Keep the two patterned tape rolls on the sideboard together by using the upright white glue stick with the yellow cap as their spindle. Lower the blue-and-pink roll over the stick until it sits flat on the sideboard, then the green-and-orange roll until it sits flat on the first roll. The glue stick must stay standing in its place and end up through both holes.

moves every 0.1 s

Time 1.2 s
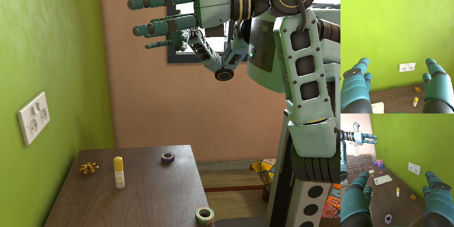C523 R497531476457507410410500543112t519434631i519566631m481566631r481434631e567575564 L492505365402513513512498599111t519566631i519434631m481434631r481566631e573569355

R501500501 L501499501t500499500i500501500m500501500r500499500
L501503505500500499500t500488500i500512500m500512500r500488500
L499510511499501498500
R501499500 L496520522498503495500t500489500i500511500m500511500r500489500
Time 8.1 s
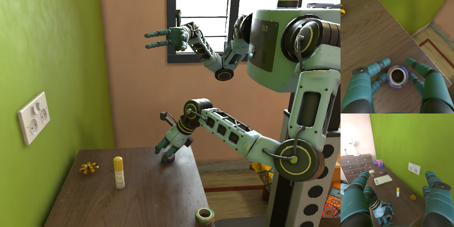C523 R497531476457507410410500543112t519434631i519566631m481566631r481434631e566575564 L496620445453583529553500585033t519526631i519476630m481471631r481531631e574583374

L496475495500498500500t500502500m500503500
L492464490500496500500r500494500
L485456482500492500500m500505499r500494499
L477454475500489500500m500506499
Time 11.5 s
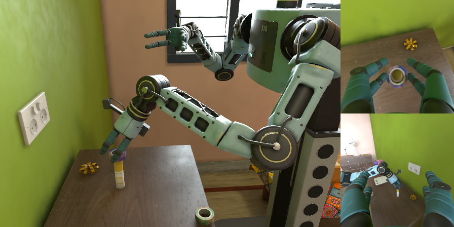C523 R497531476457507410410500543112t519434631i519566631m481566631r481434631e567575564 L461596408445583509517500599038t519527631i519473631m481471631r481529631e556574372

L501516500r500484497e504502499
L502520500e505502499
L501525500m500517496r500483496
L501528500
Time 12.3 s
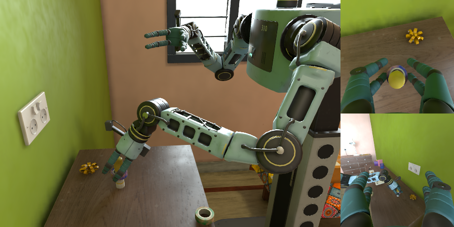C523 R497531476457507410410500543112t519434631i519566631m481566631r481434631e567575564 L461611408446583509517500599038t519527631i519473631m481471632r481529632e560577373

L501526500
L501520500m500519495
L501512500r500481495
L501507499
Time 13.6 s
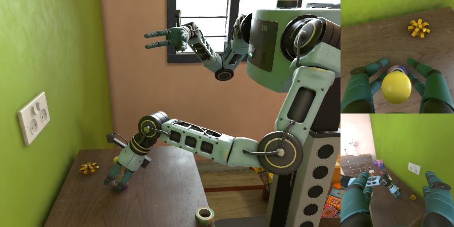C523 R497531476457507410410500543112t519434631i519566631m481566631r481434631e567575564 L461620408445583509517500599038t519527631i519473631m481471631r481529631e562579374

Lm500521493
hold
Lm500522493r500478493
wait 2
Lt500508500i500492500m500515495r500485495
Lt500514500i500485500m500506497r500493497
Lm500504498r500496498
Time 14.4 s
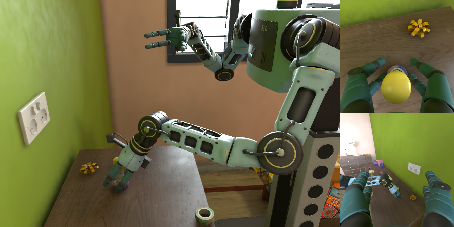C523 R497531476457507410410500543112t519434631i519566631m481566631r481434631e567575564 L461621408446583509517500599055t519536631i519465631m481470630r481529630e562579374

Lm500502499r500498499
Lm500501500r500501500
Lm500498500r500502500
Lm500496500r500504500
Lm500494501r500506501
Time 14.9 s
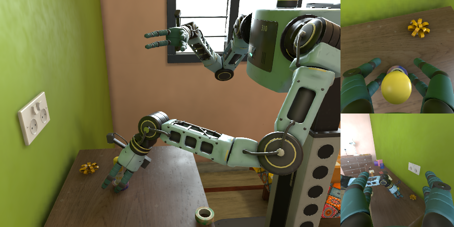C523 R497531476457507410410500543112t519434631i519566631m481566631r481434631e567575564 L461621408446583509517500599066t519541631i519459631m481468630r481532630e562579374

Lm500492501r500508501
Lm500492501r500508501
L501499500r500507500
Lm500496500r500506500
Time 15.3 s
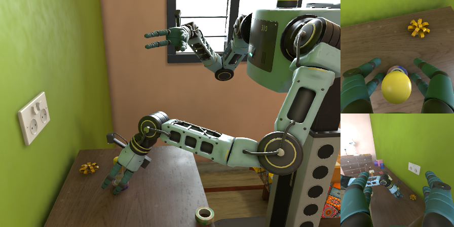C523 R497531476457507410410500543112t519434631i519566631m481566631r481434631e567575564 L461620408446583509517500599066t519541631i519458631m481461631r481538631e562579374

L501498500
L503493499r500501500
L507486498
L515479494
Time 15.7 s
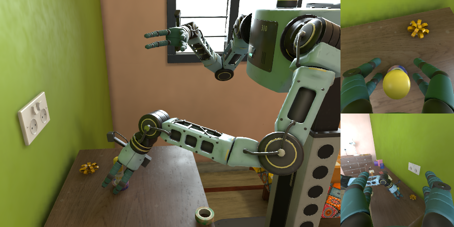C523 R497531476457507410410500543112t519434631i519566631m481566631r481434631e567575564 L462619408446583509517500599066t519541631i519458631m481459631r481542631e562579374

L524474490500499500500
L538474482500497500500
L548477476500494499500
L557481470500489499500
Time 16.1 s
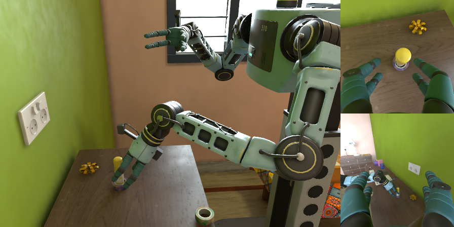C523 R497531476457507410410500543112t519434631i519566631m481566631r481434631e567575564 L472611403445583508514500599066t519541631i519458631m481459631r481542631e570578367

L561486466500485498500e551489470
L563490464500482498500e554486471
L563493463500481498500
L564496462500481498500
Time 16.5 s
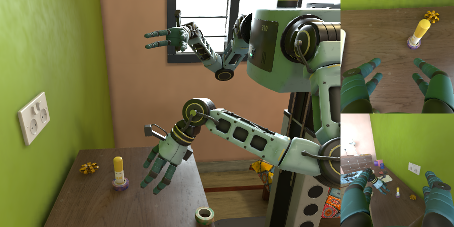C523 R497531476458507410410500543112t519434631i519566631m481566631r481434631e567575564 L491607392446584499496499600066t519541631i519458631m481459631r481542631e588574357

L563499462500481498500
L561504464500483498500
L556507467499486498500
L546508473
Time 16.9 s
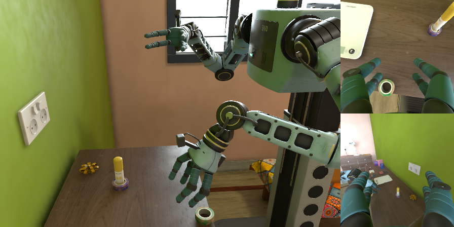C523 R497531476458507410410500543112t519434631i519566631m481566631r481434631e567575564 L511607379448585489478499597066t519541631i519458631m481459631r481542631e608566353

L534508480
L521506488499498499500e523486501
Le510492500
hold
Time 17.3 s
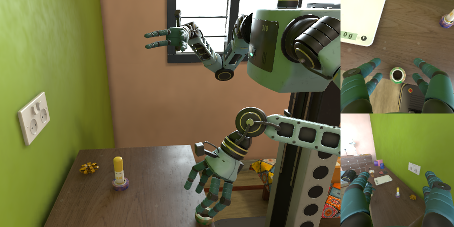C523 R497531476457507410410500543112t519434631i519566631m481566631r481434631e567575564 L519609374449585487474500597066t519541631i519458631m481459631r481542631e618561354

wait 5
L501500500
hold
hold
L501501501
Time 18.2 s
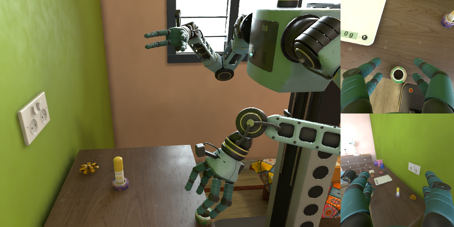C523 R497531476457507410410500543112t519434631i519566631m481566631r481434631e567575564 L520610374450585486474500596066t519541631i519458631m481459631r481542631e618561354

L501509502
L500517503
L501524503
L501525502
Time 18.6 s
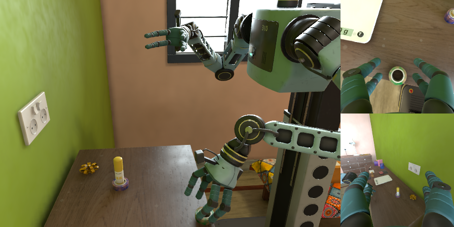C523 R497531476457507410410500543112t519434631i519566631m481566631r481434631e567575564 L519615375450585486474500596066t519541631i519458631m481459631r481542631e618563355

L501522502
L501516501e499503502
L501509501
hold
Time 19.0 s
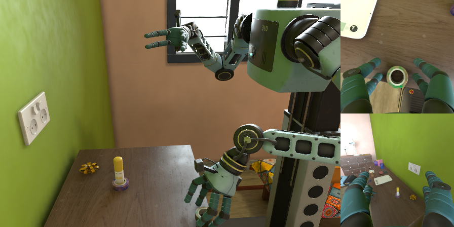C523 R497531476457507410410500543112t519434631i519566631m481566631r481434631e567575564 L519620375450585486474500596066t519541631i519458631m481459631r481542631e618564357

hold
hold
Lt500494500i500506500m500506500r500494500
Lt500488500i500512500m500512500r500488500
Lt500488500i500512500m500512500r500488500
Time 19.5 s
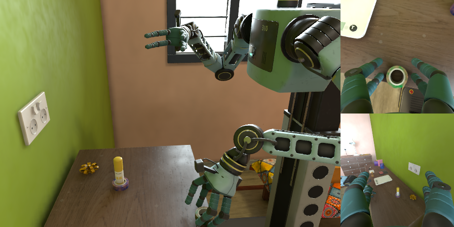C523 R497531476457507410410500543112t519434631i519566631m481566631r481434631e567575564 L520621375450585486474500596058t519536631i519462631m481462631r481539631e618564356

Lt500495500i500510500m500510500r500489500
Lt500496500i500505500m500505500r500495500
Li500503500m500504500r500495500
Lt500493498i500508498m500509498r500491498
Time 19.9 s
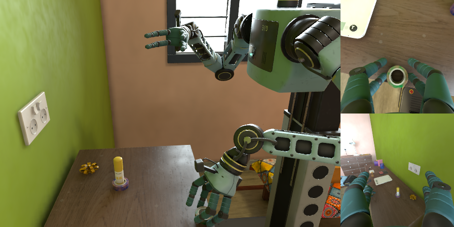C523 R497531476457507410410500543112t519434631i519566631m481566631r481434631e567575564 L520620375450585486474500596041t519528631i519472631m481470631r481531631e618564356

Lt500486496i500520494m500521494r500479494
L500499500t500482494i500527490m500529490r500472490
L500493500t500504501i500495501m500502500r500498500
L498484501t500510503r500498501
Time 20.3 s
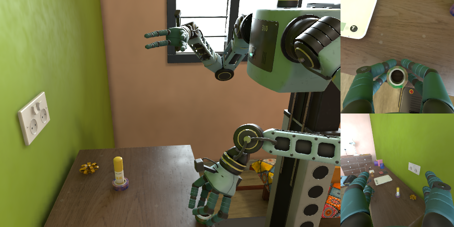C523 R497531476457507410410500543112t519434631i519566631m481566631r481434631e567575564 L519620375450585486474500596015t519518628i519487627m481471631r481530631e618564356

L493472505500502500500i500482506
L485463509500504500500m500503500e480498488
L474458515500507500500r500495500e465501484
L464458520500510500500m500504500e450504484
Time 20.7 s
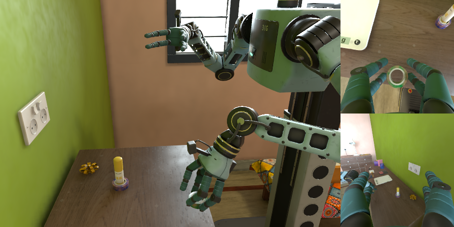C523 R497531476457507410410500543112t519434631i519566631m481566631r481434631e567575564 L514608378449585489478500598037t519527631i519473631m481470631r481530632e613564353

L455461525500512500500m500505500r500494500
L450466528500514500500r500494499
L447471530500515500500m500506499
L445475531500515501500m500507499r500494499
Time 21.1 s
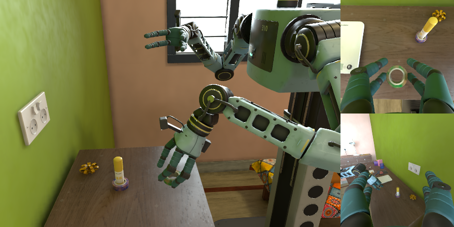C523 R497531476457507410410500543112t519434631i519566631m481566631r481434631e567575564 L497598387449586496493501600038t519527631i519473631m481470632r481529632e593567351

L443480533501515501500
L442484533501515501500m500508498r500493498
L441488534501514501500
L442492534500513501500
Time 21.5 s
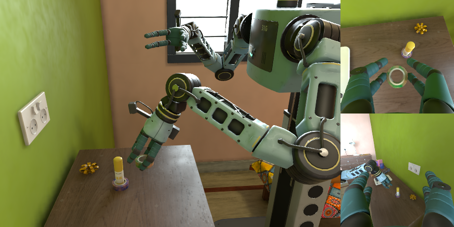C523 R497531476457507410410500543112t519434631i519566631m481566631r481434631e567575564 L481593396449586503507500600038t519527631i519473631m481470632r481529632e572571358

L446496532500510501500m500509498
L453499528500507501500r500492498
L463500522
L473501516m500509498r500491498
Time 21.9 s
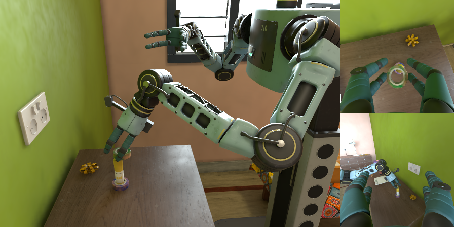C523 R497531476457507410410500543112t519434631i519566631m481566631r481434631e567575564 L463593406449586508516501599038t519527631i519473631m481471631r481530631e556571368

L485501510501501501500m500510498
L493501505r500490498
hold
hold
Lm500511498r500489498
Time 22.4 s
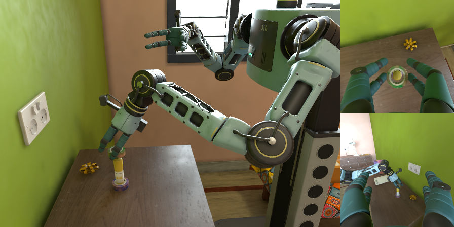C523 R497531476457507410410500543112t519434631i519566631m481566631r481434631e567575564 L460593408449585509517500599038t519527631i519473631m481471631r481529631e553571371

hold
L502501500
L502502500m500512498r500488498
L503505500
L502507500
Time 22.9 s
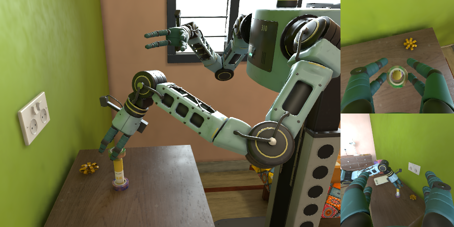C523 R497531476457507410410500543112t519434631i519566631m481566631r481434631e567575564 L461594408449585509517500599038t519527631i519473631m481471631r481529631e554571371

L502510500m500513497r500487498
L501512499
L501515500e503501498
L501518500r500486497
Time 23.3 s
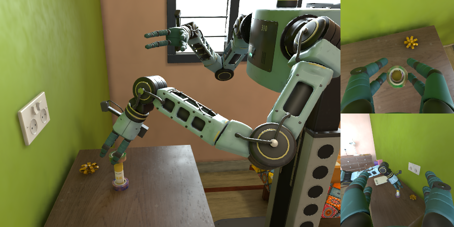C523 R497531476457507410410500543112t519434631i519566631m481566631r481434631e567575564 L461598408449585509517500599038t519527631i519473631m481471631r481529632e555572371

L501523500m500514497
L501529499
L501533500
L501535500r500485496
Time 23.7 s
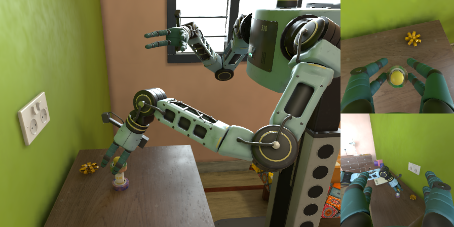C523 R497531476457507410410500543112t519434631i519566631m481566631r481434631e567575564 L461606408449585509517500599038t519527631i519473631m481471631r481529632e557574371

L502532500m500515496
L502525500
L502517500r500485496
L501510500m500516496r500484496
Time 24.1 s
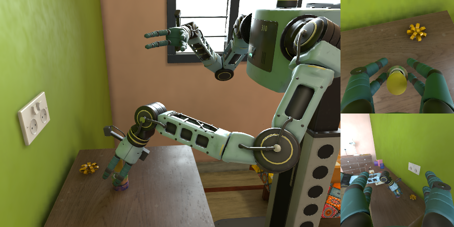C523 R497531476457507410410500543112t519434631i519566631m481566631r481434631e567575564 L461616408449585509517500599038t519527631i519473631m481471631r481529631e559576372

hold
L501502500
hold
Lm500517496r500483496
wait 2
L501500500m500517495
Lm500518495r500483495
Lr500482495
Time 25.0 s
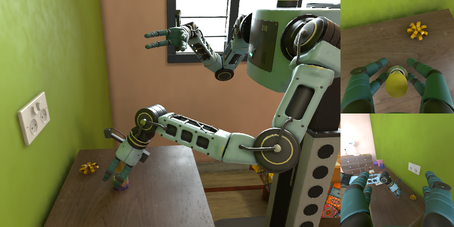C523 R497531476457507410410500543112t519434631i519566631m481566631r481434631e567575564 L461617408448585509517500599038t519527631i519473631m481471631r481529631e559576373

hold
L501499500
Lm500519495
hold
Lr500481495
Lt500508501i500492500m500512497r500489497
Lt500515500i500485500m500503498r500497498
Lm500501499r500500499
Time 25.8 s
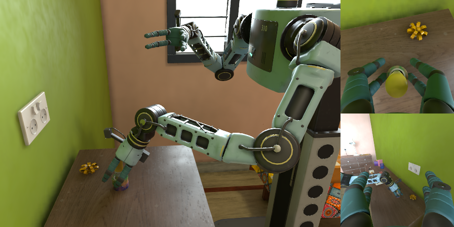C523 R497531476457507410410500543112t519434631i519566631m481566631r481434631e567575564 L461617408449585509517500599055t519536631i519465631m481470631r481530631e559576373

Lm500499499r500501499
Lt500503500m500497500r500503500
Lm500495500r500505500
Lm500493500r500507500
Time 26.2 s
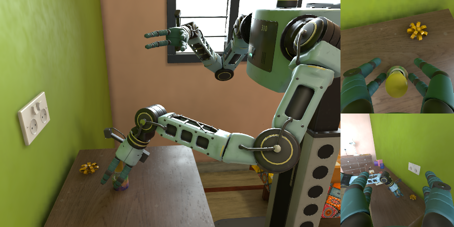C523 R497531476457507410410500543112t519434631i519566631m481566631r481434631e567575564 L461617408449585509517500599067t519542631i519459631m481467630r481533630e559576373

Lm500491501r500508501
Lr500507501
hold
L501499500m500497500r500503500
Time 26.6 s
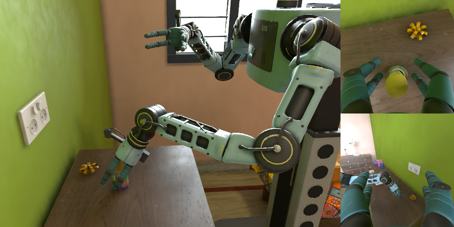C523 R497531476457507410410500543112t519434631i519566631m481566631r481434631e567575564 L461617408449585509517500599067t519542631i519458631m481460631r481540631e559576373

L502495499
L504488499
L507479498
L511470498
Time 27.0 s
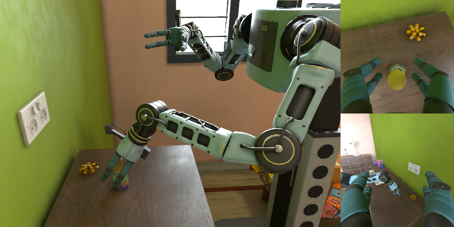C523 R497531476457507410410500543112t519434631i519566631m481566631r481434631e567575564 L462612408448585509517500599067t519542631i519458631m481458631r481542631e559576372

L516461497
L521454497
L525448496
L528445495e502489483
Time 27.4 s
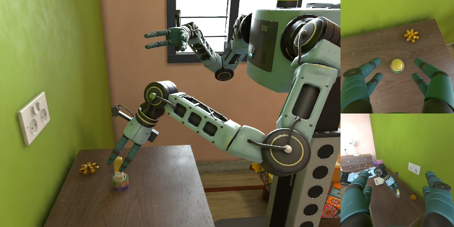C523 R497531476457507410410500543112t519434631i519566631m481566631r481434631e567575564 L468597407448585509517500599067t519542631i519458631m481458631r481542631e561574368

L528446495e500488484
L526451496
L521460497
L515471498
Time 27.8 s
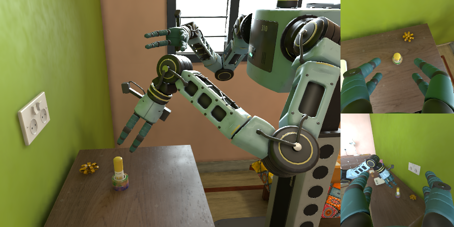C523 R497531476457507410410500543112t519434631i519566631m481566631r481434631e567575564 L475584406448585509517500599067t519542631i519458631m481458631r481542631e561571363

L509483498
hold
hold
hold
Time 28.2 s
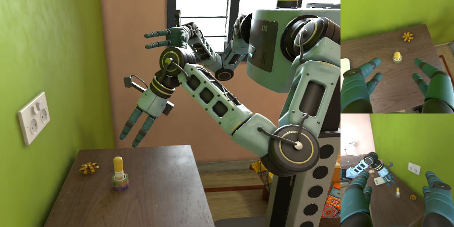C523 R497531476457507410410500543112t519434631i519566631m481566631r481434631e567575564 L477579405448585509517500599067t519542631i519458631m481458631r481542631e561570362

hold
hold
hold
hold
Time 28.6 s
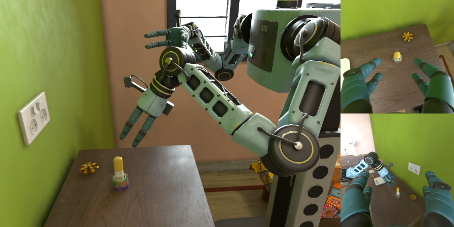C523 R497531476457507410410500543112t519434631i519566631m481566631r481434631e567575564 L477579405449585509517500599067t519542631i519458631m481458631r481542631e561570362

hold
hold
hold
hold
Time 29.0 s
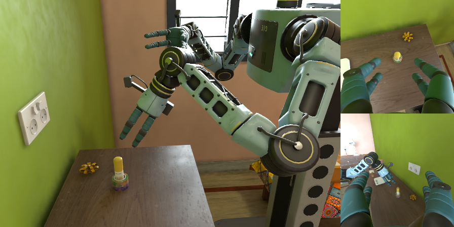C523 R497531476457507410410500543112t519434631i519566631m481566631r481434631e567575564 L477579405449585509517500599067t519542631i519458631m481458631r481542631e561570362

done
